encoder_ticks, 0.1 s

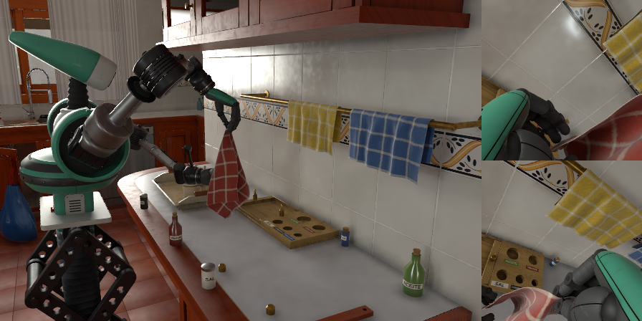R joints 148 41 -117 115 92 -84 87, 451 -138 389, 5 -2 -100, 94 -35 5, 0, tips 13 50 123, 23 53 126, 3 53 126, -12 47 121, -28 49 109. L joints 73 38 -101 110 138 35 20, 489 -93 196, 17 -98 -8, -99 -16 -2, 23, tips 15 -28 124, 21 -68 125, 4 -65 125, -13 -64 122, -28 -66 109. Torso joints 333. Base. Camera -86 -1313 591, 43 87 -23, 90 -45 -1
3738,2514,720,3354,3091,1098,3032,0,13,50,123,23,53,126,3,53,126,-12,47,121,-28,49,109,2875,2485,899,3298,3624,2444,2277,23,15,-28,124,21,-68,125,4,-65,125,-13,-64,122,-28,-66,109,333,0,0,2048

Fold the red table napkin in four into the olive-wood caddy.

3737,2514,720,3354,3091,1098,3032,0,21,83,102,18,28,114,5,40,119,-12,47,122,-28,49,109,2875,2485,899,3298,3624,2444,2277,16,15,-32,124,21,-65,125,4,-60,125,-13,-58,122,-28,-61,109,333,0,0,2048
